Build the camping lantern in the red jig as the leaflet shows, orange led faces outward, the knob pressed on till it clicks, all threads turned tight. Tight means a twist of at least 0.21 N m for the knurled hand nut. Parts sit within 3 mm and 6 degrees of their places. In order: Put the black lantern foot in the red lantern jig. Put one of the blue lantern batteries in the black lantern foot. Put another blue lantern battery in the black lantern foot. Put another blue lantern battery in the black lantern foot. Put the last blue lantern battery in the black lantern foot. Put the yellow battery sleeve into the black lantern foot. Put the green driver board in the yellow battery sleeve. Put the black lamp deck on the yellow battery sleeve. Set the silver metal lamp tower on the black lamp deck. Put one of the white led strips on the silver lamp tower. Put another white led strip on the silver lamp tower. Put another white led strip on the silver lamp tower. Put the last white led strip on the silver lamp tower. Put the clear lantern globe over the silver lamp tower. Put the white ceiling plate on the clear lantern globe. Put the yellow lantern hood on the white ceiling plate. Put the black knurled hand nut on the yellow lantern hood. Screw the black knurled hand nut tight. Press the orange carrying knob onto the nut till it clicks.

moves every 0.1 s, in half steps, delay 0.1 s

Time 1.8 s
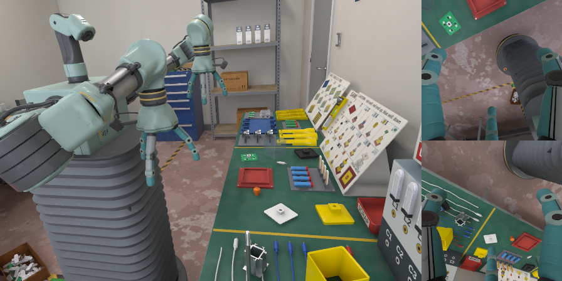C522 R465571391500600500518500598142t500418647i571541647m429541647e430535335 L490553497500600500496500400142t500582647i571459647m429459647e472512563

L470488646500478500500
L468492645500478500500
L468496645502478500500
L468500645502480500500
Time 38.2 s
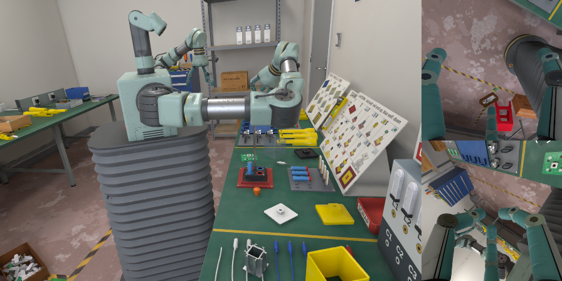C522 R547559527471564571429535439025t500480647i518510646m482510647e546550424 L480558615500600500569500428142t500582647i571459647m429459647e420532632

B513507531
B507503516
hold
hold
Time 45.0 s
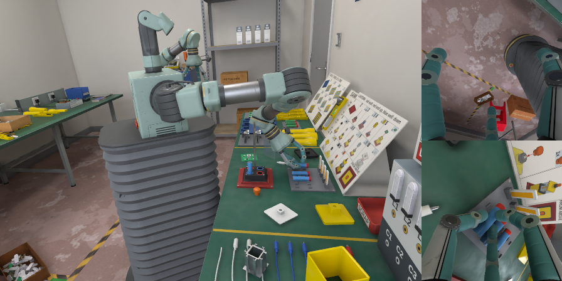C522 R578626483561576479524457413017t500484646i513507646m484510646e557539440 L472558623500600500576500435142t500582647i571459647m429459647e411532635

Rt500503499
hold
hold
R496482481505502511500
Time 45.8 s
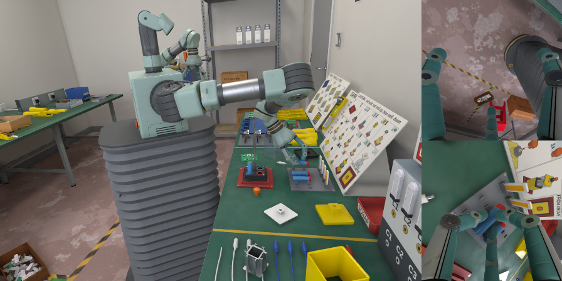C522 R577620479551584480527463411017t500484646i513507645m484509646e555535430 L472558624500600500576500435142t500582647i571459647m429459647e411532635

R441454446530510578500t500505498i497499499m504495498
R432464461532510582500t500506497i497499498m505495497
R427472472532512582500t500506497i497498498m506494496
R423482484529510584500t500507497i496498498m507493496 L498498500
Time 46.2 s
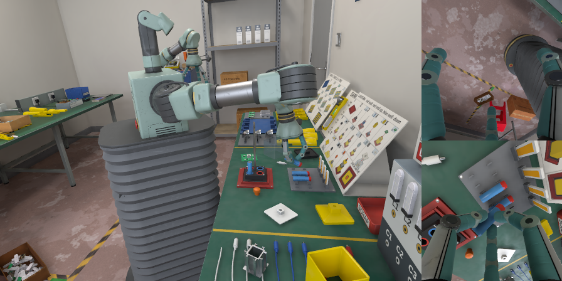C522 R568613469512599493532489406015t500484646i511506644m484509646e548534407 L472558623500600500576500435142t500582647i571459647m429459647e411532635

R422488496527510583500t500507497m508493496
R421496510527510585500i498499499m507493496
R425502524525510583500i499499500
R433512541524510581500
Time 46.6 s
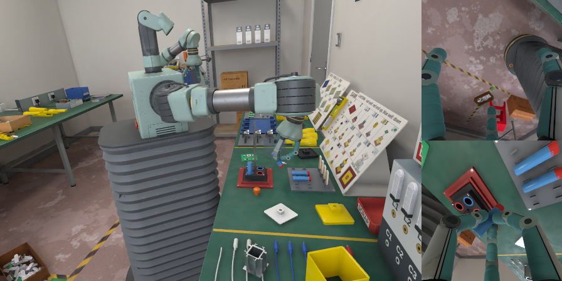C522 R554611468465593509524518405013t500485646i508505643m485509646e546540401 L472558623500600500576500435142t500582647i571459647m429459647e411532635

R446520553520508573500t500506498i501500501m505493497
R463530546515506552500t500504498i503501502m504494498
R479536532509502531500i503501501
R488528515504502515500
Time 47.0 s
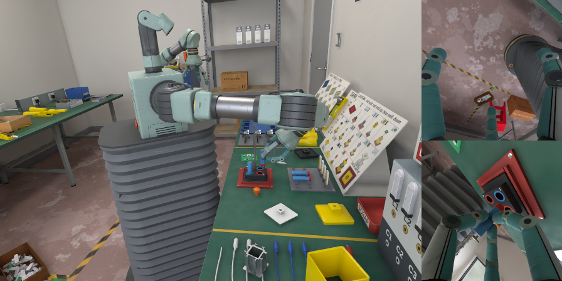C522 R543614476430569521508536407013t500485646i509505643m484510646e549551407 L472558623500600500576500435142t500582647i571459647m429459647e411532635

Rt500503498i503502501m502496498
Ri501501501
hold
Rt500503499
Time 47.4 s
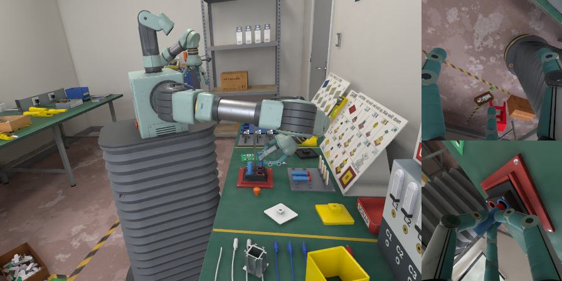C522 R542617478426563523504538408016t500484645i512507645m484510646e550555409 L472558623500600500576500435142t500582647i571459647m429459647e411532635

hold
hold
R498500500
hold
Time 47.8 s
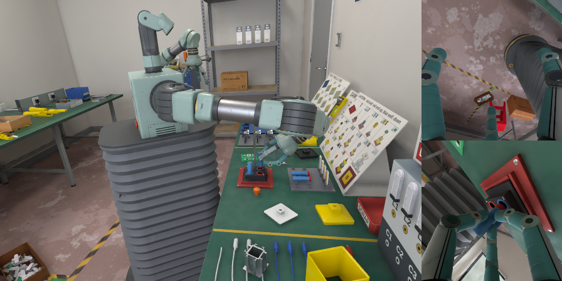C522 R542617478426563523504538408016t500484646i512507645m484510646e550555409 L472558623500600500576500435142t500582647i571459647m429459647e411532635

R496504502
R498504500
R498506500
R498504498
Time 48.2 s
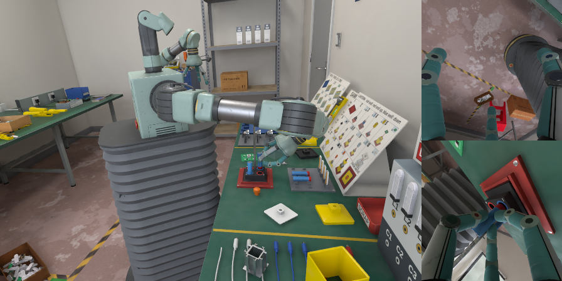C522 R541618479426563523504538408016t500484646i512507645m484510646e550555409 L472558623500600500576500435142t500582647i571459647m429459647e411532635

R498504498
hold
hold
hold
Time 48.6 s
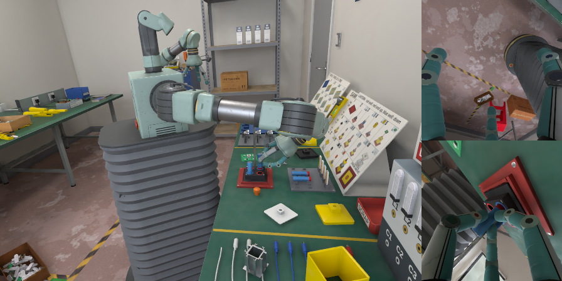C522 R541619479426563523504538408016t500484646i512507645m484510646e550556409 L472558623500600500576500435142t500582647i571459647m429459647e411532635

hold
R498502498
R498504498
R498508498
R498510498500500502500
R498512498
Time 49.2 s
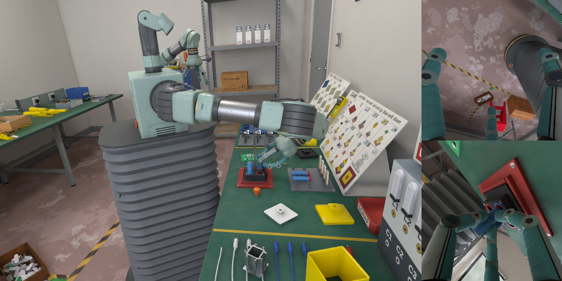C522 R541620479426563523504538408016t500484646i512507645m484510646e550556409 L472558623500600500576500435142t500582647i571459647m429459647e411532635

R498510498
R498506500
hold
R498500500
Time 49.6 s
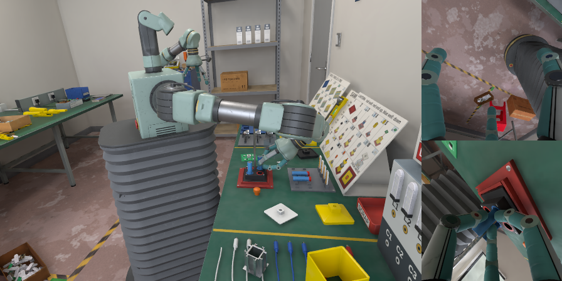C522 R541622479426563523504538408016t500484646i512507645m484510646e550558410 L472558623500600500576500435142t500582647i571459647m429459647e411532635

hold
hold
Rt500502499m501498499
R498498498t500501500m501500500
Rt500498500i502501500m499501500
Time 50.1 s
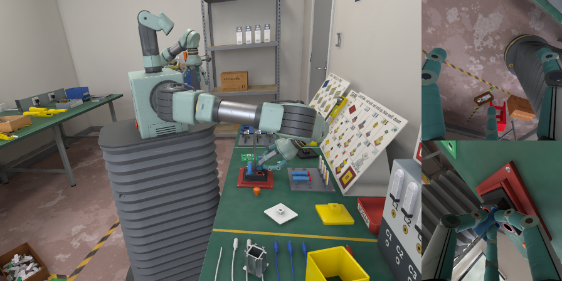C522 R541622479426563523504538408016t500484646i512507645m483510646e550558410 L472558623500600500576500435142t500582647i571459647m429459647e411532635

Rt500497500i503502500m498501500
hold
hold
Rm500499500
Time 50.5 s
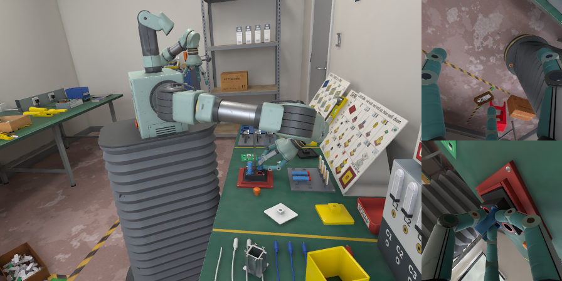C522 R541622479426563523504538408020t500481646i513508644m482511646e550558410 L472558623500600500576500435142t500582647i571459647m429459647e411532635

Ri503501501m501499500
hold
Ri503502502
hold
Ri504502502
R502496496
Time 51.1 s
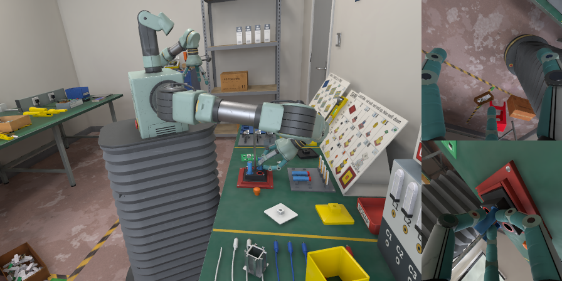C522 R541622479426563523504538408020t500481646i513508644m482510646e550558410 L472558623500600500576500435142t500582647i571459647m429459647e411532635

R517484492
R534468487498502502500t500501500i503502502m501500500
R544458487481514504500t500500501i502501501
R546454487461528508500t500499500
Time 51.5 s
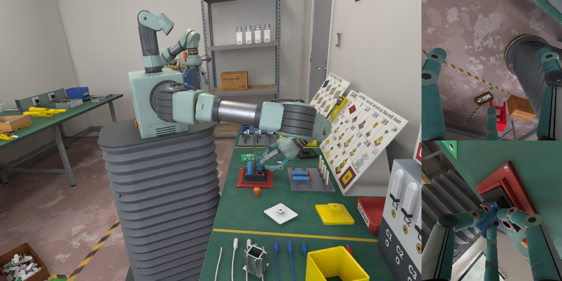C522 R544620478426563523504538408022t500481646i516509646m483510646e550557411 L472558623500600500576500435142t500582647i571459647m429459647e411532635

R541460488443542510500t500498500m499500500
R539468492432550511500
R539474494430556511500i501501500
R539480494429556509500
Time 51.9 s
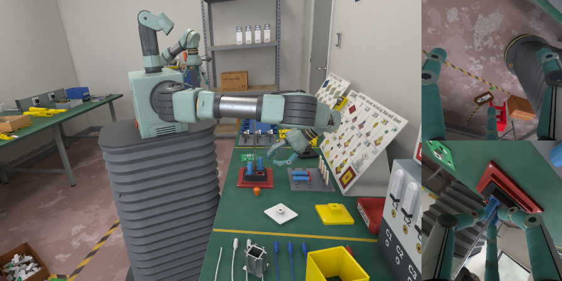C522 R551614476427565520483512402024t500480646i517509646m483510646e552551413 L472558623500600500576500435142t500582647i571459647m429459647e411532635

R541480494429558509500
R541484494429558509500
R541484494431560507500
R541486494431560507500
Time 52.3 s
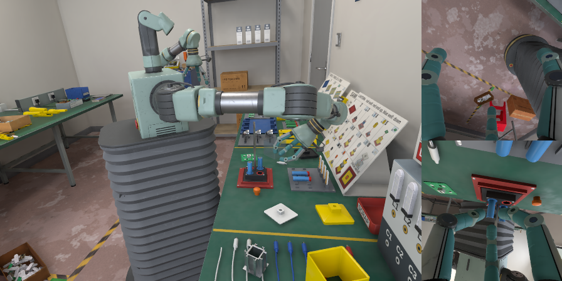C522 R559611475429569516453471417025t500480646i518510646m482510646e553546418 L472558623500600500576500435142t500582647i571459647m429459647e411532635

R541486494433560505500
R541490494433560505500
R543490496433562503500
R541492496433564503500
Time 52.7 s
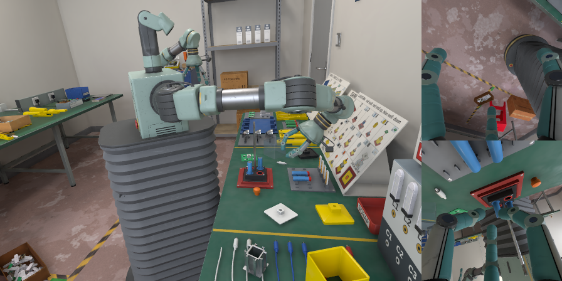C522 R566609475432573513431444454025t500480646i518510646m482510646e555543424 L472558623500600500576500435142t500582647i571459647m429459647e411532635

R541492496434564501500
R541494496436564499500
R539496496436564499500
R537496496438566497500
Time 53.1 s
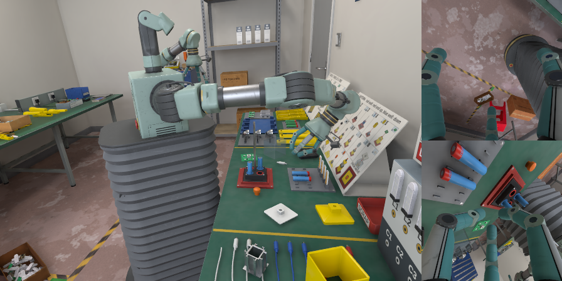C522 R573608474435576508424435506025t500480646i518510646m482510646e556541431 L472558623500600500576500435142t500582647i571459647m429459647e411532635

R535498496438566497500
R535500496438568497500
R530504497438568495500
R526506497440568496500
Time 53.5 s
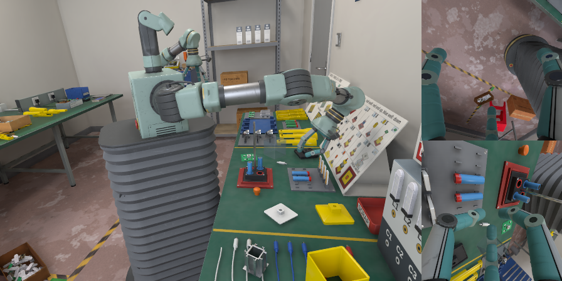C522 R580608474439579504435447555025t500480646i518510646m482510646e557541438 L472558623500600500576500435142t500582647i571459647m429459647e411532635

R521508496444566494500e505522533
R517512496448560495500e499528526
R508522497462546494500
R502528496474530495500
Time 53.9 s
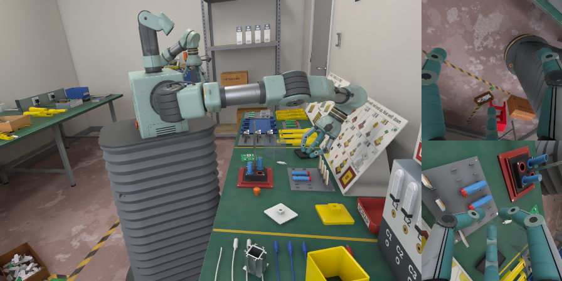C522 R585610474442582500463473589025t500480646i518510646m482510646e557543443 L472558623500600500576500435142t500582647i571459647m429459647e411533635

R498524498
R496512498494506499500
hold
R496498498
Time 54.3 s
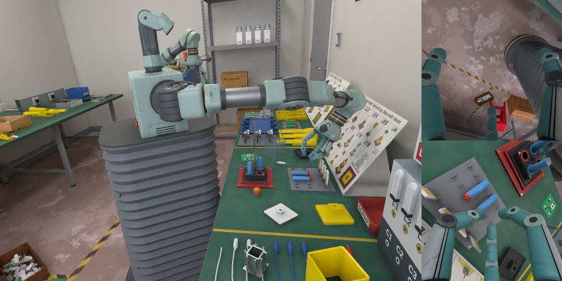C522 R585614474444583498474485595025t500480646i518510646m482510646e557546444 L472558623500600500576500435142t500582647i571459647m429459647e411532635

hold
hold
R490514497
R482530496502500500500
R472548495
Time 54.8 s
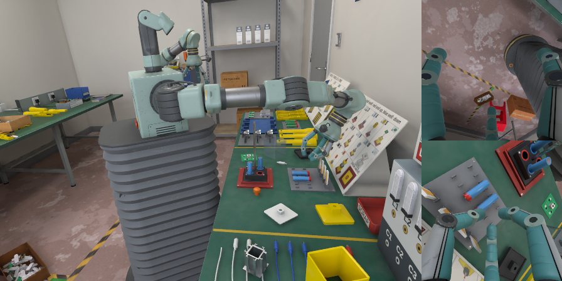C522 R585615474444583498475485596025t500480646i518510646m482510646e557547445 L472558623500600500576500435142t500582647i571459647m429459647e411532635

R466554494
R462556494
R464552496
R472546497
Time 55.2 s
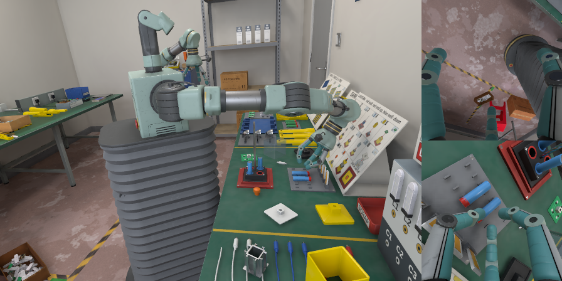C522 R581623473443582498475484595025t500480646i518510646m482510646e557551439 L472558623500600500576500435142t500582647i571459647m429459647e411532635

R482536498
R492522497
R496510498
hold
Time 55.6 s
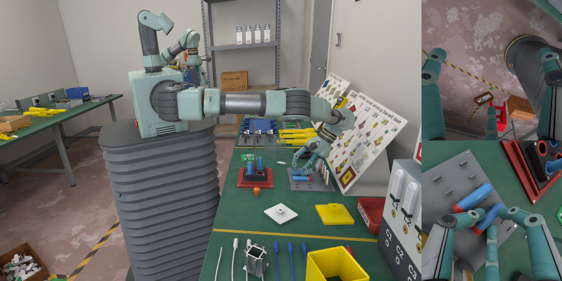C522 R577630473444583499475484595024t500480646i518510646m484510645e556554437 L472558623500600500576500435142t500582647i571459647m429459647e411532635

Rt500500501m496500502
Rt500503501m499498502
Rt500504500m500498501
R496502496t500500499m501497501
Rt500503499i497498499m500498500
Rt500506497i493496497m504496497
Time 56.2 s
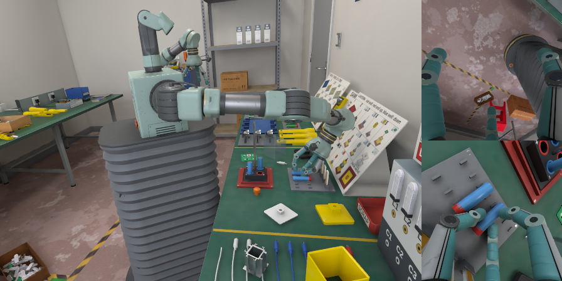C522 R578630473444583499475484595022t500480647i518511646m487510646e556555437 L472558623500600500576500435142t500582647i571459647m429459647e411532635

Rm504496497
R496502496500500502500
R498498496501500510500
R500494496504502521500
R502484496
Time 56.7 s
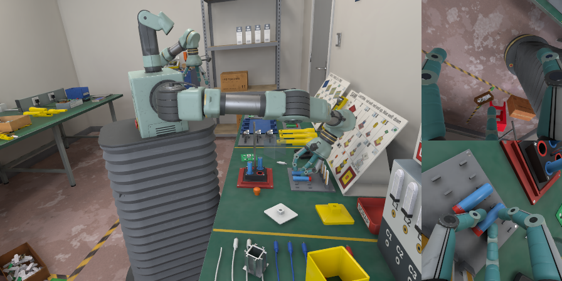C522 R577630473441581499476483595019t500482646i516510645m487509645e556555438 L472558623500600500576500435142t500582647i571459647m429459647e411532635

R500474498t500505498i497498499m504495497
R498464500i500500501
R496462498t500506498i501500501m504494497
R496472498
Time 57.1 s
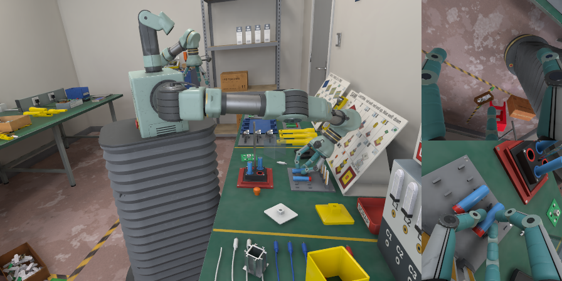C522 R578627473436577501477480595016t500482646i513508644m488510645e557556442 L472558623500600500576500435142t500582647i571459647m429459647e411532635

R496484498500500502500
hold
hold
Rm503493498
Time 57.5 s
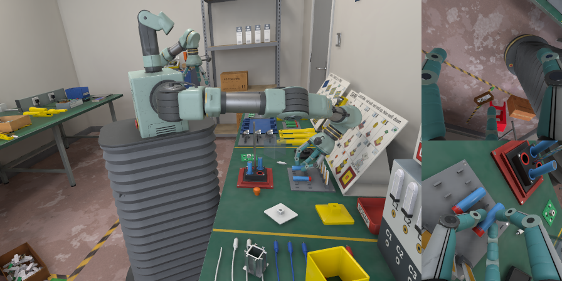C522 R578624473435576501478480595016t500482646i513508645m488510645e557554442 L472558623500600500576500435142t500582647i571459647m429459647e411532635

hold
hold
Rt500504498i499499499m503495497
R494496497t500503499i500500499m503496498
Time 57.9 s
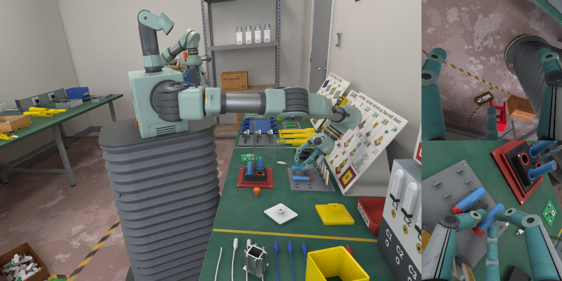C522 R578624473435576501478480595017t500483646i513508645m486509646e557554442 L472558623500600500576500435142t500582647i571459647m429459647e411532635

hold
Ri501501500
hold
hold
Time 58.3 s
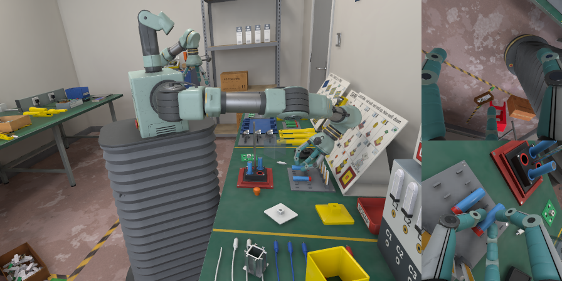C522 R577624473435576501478480595017t500482646i513508644m486509646e557554442 L472558623500600500576500435142t500582647i571459647m429459647e411532635

R496486483511494495500
R493474469523488492500
R487462452542478486500
R476458443556470482500i499500500
R464458442565464475500
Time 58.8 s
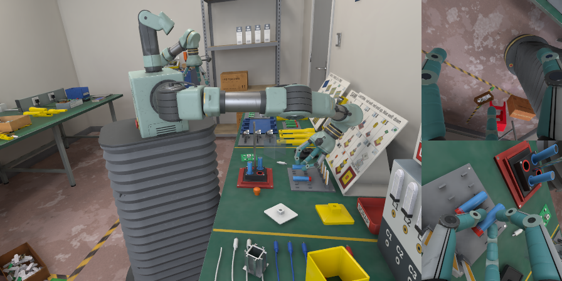C522 R577621470438578505471472592018t500482646i514508644m486509646e556550432 L472558624500600500576500435142t500582647i571459647m429459647e411532635

R454462445568462469500t500504498i498499500m504495498
R447466454568460465500t500505498i498498499m505495497
R442470462567458461500t500506497i497498498m506494496
R439476469565456457500t499507497i497498498m507494496
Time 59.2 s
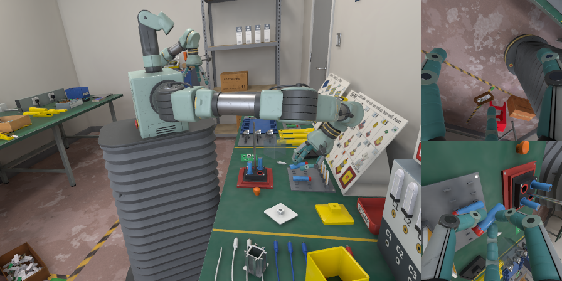C522 R571615461448582523447448567016t500482646i512507644m487509646e548547405 L472558623500600500576500435142t500582647i571459647m429459647e411532635

R434480475561456454500i496498499m507493496
R432484479559458452500
R431486485556458448500t499508497m507492496
R431490491552460445500t499508497
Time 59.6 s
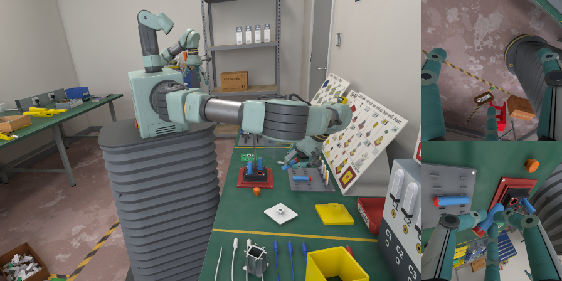C522 R561612457461582542421447530014t500483646i510506643m488509645e535548384 L472558623500600500576500435142t500582647i571459647m429459647e411532635

R432492497551460441500
R431496503547460439500
R433498507545462434500
R434502517541464432500
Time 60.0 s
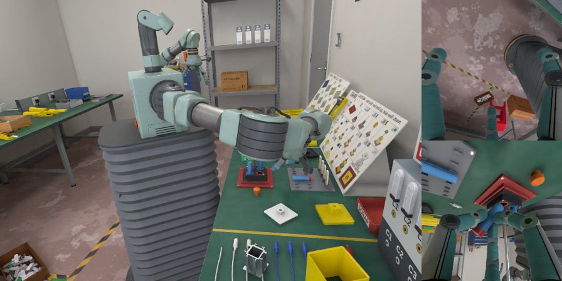C522 R550611456476578558404473496013t500483646i509506643m488510646e519551370 L472558623500600500576500435142t500582647i571459647m429459647e411532635

R439508524538466430500
R446512536531468431500
R455518542527472436500t499507497i499500500m508491495
R470524537519480452500
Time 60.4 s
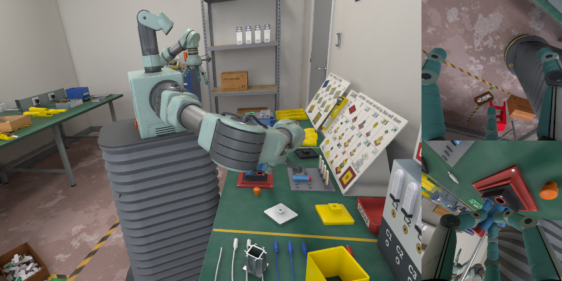C522 R541612460492570571405515474013t500483646i509506643m488510646e507551363 L472558623500600500576500435142t500582647i571459647m429459647e411532635

R481532526513488469500
R491526513
Rt499505498i502502501m504493497
Rt499505498
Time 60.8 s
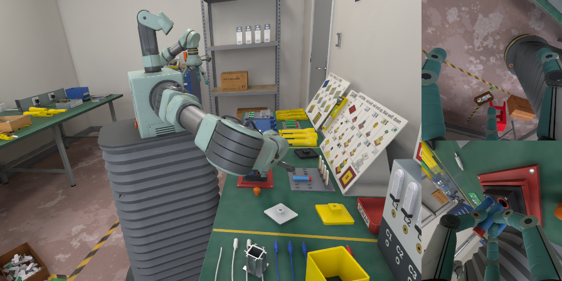C522 R537617466499564577413538468013t500483646i509506643m488510646e507552363 L472558623500600500576500435142t500582647i571459647m429459647e411532635

hold
hold
hold
Rt500504498i502500500m502495498
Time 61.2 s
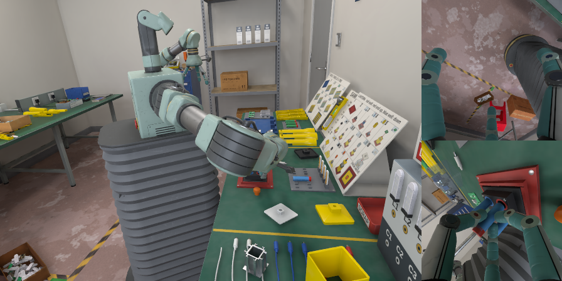C522 R537617466500563577413538468015t500483646i511507644m488510646e507553363 L472558623500600500576500435142t500582647i571459647m429459647e411532635

R502498500
hold
hold
hold
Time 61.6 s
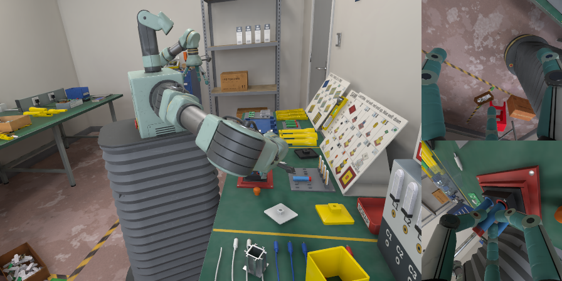C522 R537618466500563577413538468016t500483646i512507644m487510646e507553363 L472558623500600500576500435142t500582647i571459647m429459647e411532635

hold
R498498502
R498498504
R496500504
R496502502
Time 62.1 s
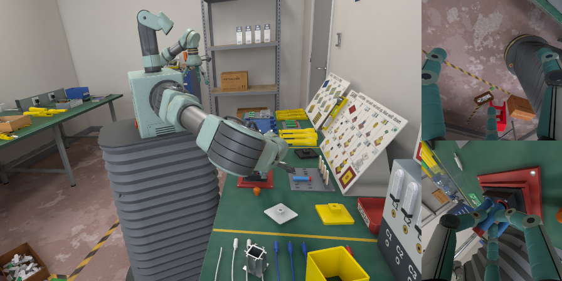C522 R537618466500563577413538468016t500483646i513507644m487510646e508553363 L472558623500600500576500435142t500582647i571459647m429459647e411532635

R498504500
R498504500
R498504500
R498502500
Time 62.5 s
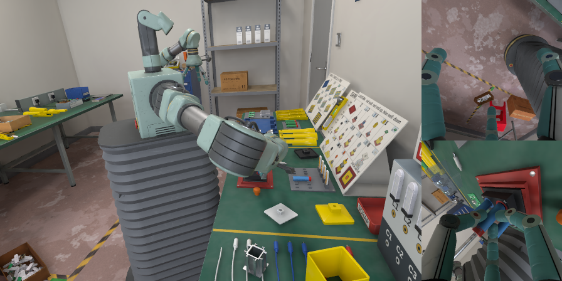C522 R537618467500563577413538468016t500483646i513507644m487510646e508553363 L472558623500600500576500435142t500582647i571459647m429459647e411532635

hold
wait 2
R498500498
R498504498
R498508498498500500500
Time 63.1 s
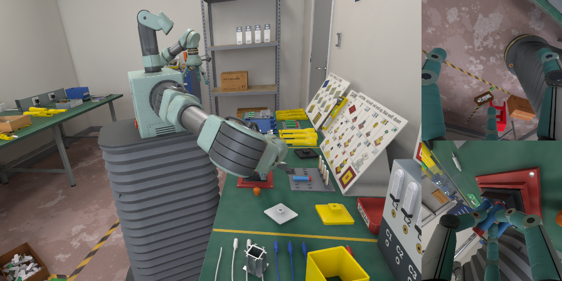C522 R537619467500563577413538468016t500483646i513507644m487510646e508553363 L472558623500600500576500435142t500582647i571459647m429459647e411532635

R498510500498500502500
R500510500
R500510502498500504500t500503499m503495498
R500508500
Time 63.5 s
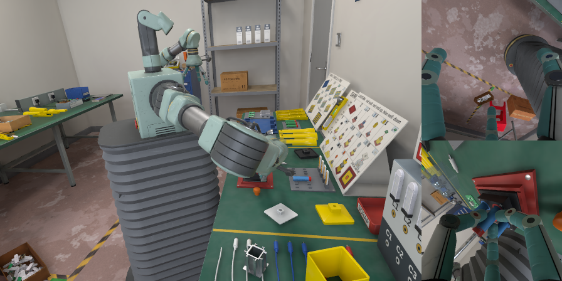C522 R537621467499564577413537468016t500483646i513507644m487510646e509554364 L472558623500600500576500435142t500582647i571459647m429459647e411532635

R498504500498500502500
hold
R498498500
hold
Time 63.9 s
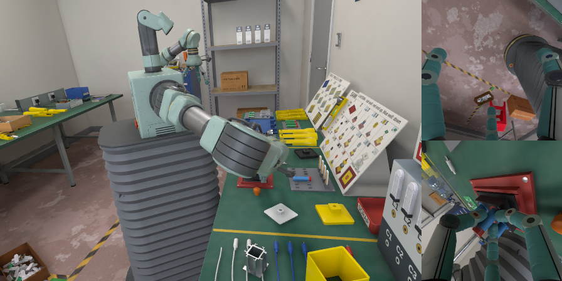C522 R537622467498565576413536467016t500483646i513507644m487510646e510554364 L472558623500600500576500435142t500582647i571459647m429459647e411532635

hold
Rt500502499m502496498
Rt500501500m501499500
Rt500499500m499500500
Rt500498500i502501500m498501500
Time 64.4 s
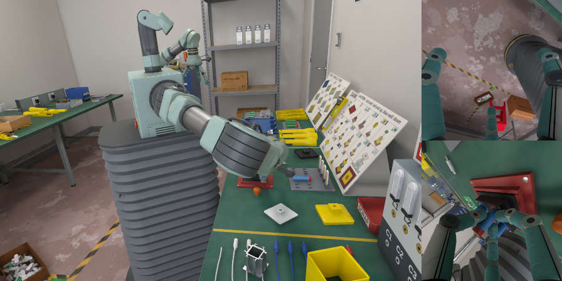C522 R537622467498565576413536467017t500482647i513507644m487510646e510554364 L472558623500600500576500435142t500582647i571459647m429459647e411532635

Rt500498500i503502500m498501500
hold
hold
Ri502501501m499500500
